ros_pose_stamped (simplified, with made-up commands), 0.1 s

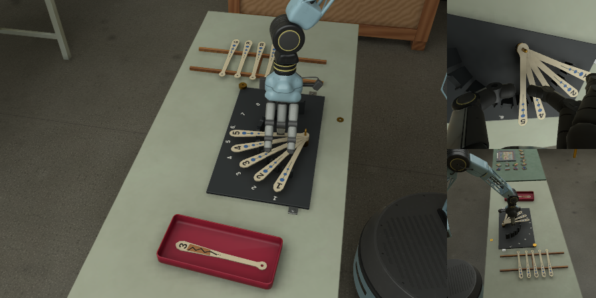R 641 -67 59, 3 17 -98, 21 96 17, 19, tips 0 -23 157, 30 123 158, 0 20 160, -30 123 159. Camera 855 937 1008, -3 -70 -71, -100 8 -4
pose: {position: {x: 0.6410, y: -0.0673, z: 0.0587}, orientation: {x: 0.108, y: 0.990, z: 0.087, w: 0.006}}
gripper: {position: 0.0191}
thumb: {thumb_x: 0.0000, thumb_y: -0.0226, thumb_z: 0.1572}
index: {index_x: 0.0303, index_y: 0.1226, index_z: 0.1584}
middle: {middle_x: 0.0000, middle_y: 0.0199, middle_z: 0.1600}
ring: {ring_x: -0.0303, ring_y: 0.1229, ring_z: 0.1586}

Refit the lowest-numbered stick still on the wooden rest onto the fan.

pose: {position: {x: 0.6361, y: -0.0872, z: 0.0706}, orientation: {x: 0.182, y: 0.980, z: 0.081, w: 0.011}}
gripper: {position: 0.0195}
thumb: {thumb_x: 0.0000, thumb_y: -0.0233, thumb_z: 0.1579}
index: {index_x: 0.0303, index_y: 0.1244, index_z: 0.1570}
middle: {middle_x: 0.0000, middle_y: 0.0197, middle_z: 0.1599}
ring: {ring_x: -0.0303, ring_y: 0.1235, ring_z: 0.1581}
